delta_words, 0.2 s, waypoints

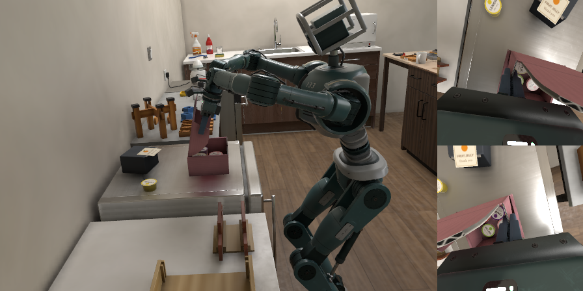R -91 438 1525, -35 94 2, 9 2 100, 3. L -96 441 1346, -35 94 0, -4 -1 100, 3. Base. Camera 671, -3 35 94, 100 7 0

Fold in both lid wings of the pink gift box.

R right 14 down 11 near 1 tipleft 8 open 2 L right 13 down 12 tipleft 8 open 2 B500500500
